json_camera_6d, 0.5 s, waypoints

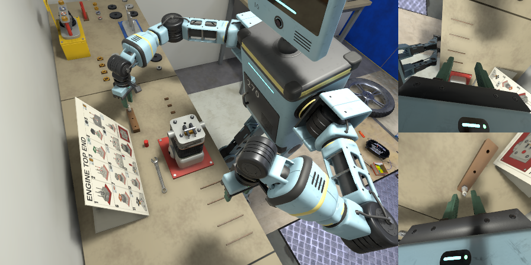R -333 -140 1103, -9 59 80, -36 73 -58, 30. L 109 175 680, -8 58 81, -91 29 -30, 50. Base. Camera 920, 8 -59 -81
{"right": {"position": [-0.333, -0.140, 1.103], "rotation": [0.927, 0.341, -0.154, -0.365, 0.728, -0.581], "gripper": 0.030}, "left": {"position": [0.109, 0.175, 0.680], "rotation": [0.408, 0.759, -0.508, -0.909, 0.287, -0.301], "gripper": 0.050}, "base": [0.000, 0.000, 0.000]}

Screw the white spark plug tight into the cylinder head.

{"right": {"position": [-0.334, -0.128, 1.120], "rotation": [0.927, 0.342, -0.154, -0.365, 0.728, -0.581], "gripper": 0.030}, "left": {"position": [0.109, 0.175, 0.680], "rotation": [0.408, 0.759, -0.508, -0.909, 0.287, -0.301], "gripper": 0.050}, "base": [0.000, 0.000, 0.000]}
